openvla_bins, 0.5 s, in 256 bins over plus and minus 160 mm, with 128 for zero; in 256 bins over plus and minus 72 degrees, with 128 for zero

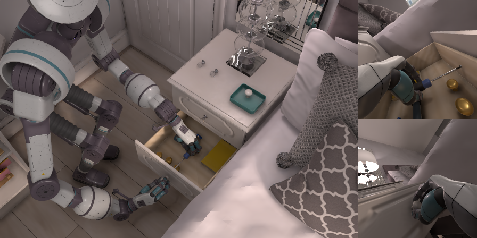R -79 304 1808, 66 -62 42, 60 11 -79, 21, tips 22 36 152, 34 77 154, 9 77 155. L 59 160 1886, 22 68 70, -76 -33 56, 25, tips 20 -34 153, 32 -77 154, 8 -80 154. Base. Camera 2018, -3 -57 -82

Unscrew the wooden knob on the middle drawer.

126 130 127 91 163 104 13 128 128 128 128 128 128 128 128 128 128 128 128 128 128 128 22 128 128 128 128 128 128 128 129 127 128 128 128
